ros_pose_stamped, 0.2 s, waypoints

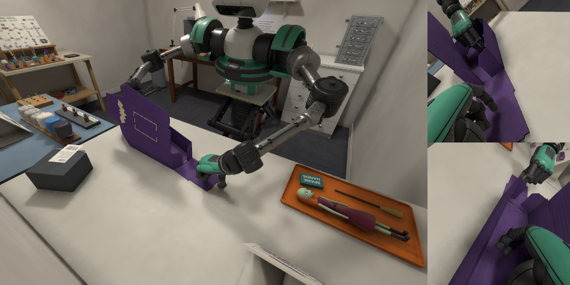R 516 -124 797, 0 -1 -100, 18 98 0, 71, tips 15 5 124, 23 93 125, 6 88 124, -10 40 65, -21 39 59. L 557 199 792, -1 -12 -99, 6 99 -12, 41, tips 15 -9 116, 15 -85 119, 6 -44 75, -10 -40 66, -21 -39 59. Base. Camera 917 463 1272, -66 -47 -59, -59 80 3
right_pose: {position: {x: 0.5163, y: -0.1242, z: 0.7966}, orientation: {x: 0.088, y: 0.996, z: -0.003, w: 0.002}}
right_gripper: {position: 0.0708}
right_thumb: {thumb_x: 0.0148, thumb_y: 0.0050, thumb_z: 0.1245}
right_index: {index_x: 0.0233, index_y: 0.0935, index_z: 0.1252}
right_middle: {middle_x: 0.0062, middle_y: 0.0882, middle_z: 0.1242}
right_ring: {ring_x: -0.0098, ring_y: 0.0403, ring_z: 0.0646}
right_little: {little_x: -0.0215, little_y: 0.0391, little_z: 0.0586}
left_pose: {position: {x: 0.5565, y: 0.1991, z: 0.7918}, orientation: {x: -0.029, y: -0.998, z: 0.060, w: 0.004}}
left_gripper: {position: 0.0407}
left_thumb: {thumb_x: 0.0150, thumb_y: -0.0088, thumb_z: 0.1164}
left_index: {index_x: 0.0155, index_y: -0.0853, index_z: 0.1185}
left_middle: {middle_x: 0.0063, middle_y: -0.0436, middle_z: 0.0747}
left_ring: {ring_x: -0.0098, ring_y: -0.0399, ring_z: 0.0659}
left_little: {little_x: -0.0215, little_y: -0.0393, little_z: 0.0592}
base: {forward: 0.0000, left: 0.0000, turn_left: 0.000}

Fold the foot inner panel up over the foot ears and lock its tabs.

right_pose: {position: {x: 0.5146, y: -0.1269, z: 0.7791}, orientation: {x: 0.086, y: 0.996, z: -0.016, w: -0.007}}
right_gripper: {position: 0.0778}
right_thumb: {thumb_x: 0.0152, thumb_y: 0.0004, thumb_z: 0.1242}
right_index: {index_x: 0.0241, index_y: 0.0933, index_z: 0.1255}
right_middle: {middle_x: 0.0062, middle_y: 0.0939, middle_z: 0.1255}
right_little: {little_x: -0.0210, little_y: 0.0389, little_z: 0.0578}
left_pose: {position: {x: 0.5574, y: 0.1919, z: 0.7835}, orientation: {x: -0.031, y: -0.997, z: 0.067, w: 0.010}}
left_gripper: {position: 0.0413}
left_thumb: {thumb_x: 0.0150, thumb_y: -0.0078, thumb_z: 0.1184}
left_index: {index_x: 0.0155, index_y: -0.0854, index_z: 0.1185}
left_middle: {middle_x: 0.0055, middle_y: -0.0436, middle_z: 0.0742}
left_ring: {ring_x: -0.0098, ring_y: -0.0399, ring_z: 0.0657}
left_little: {little_x: -0.0213, little_y: -0.0393, little_z: 0.0592}
base: {forward: 0.0001, left: 0.0000, turn_left: 0.000}
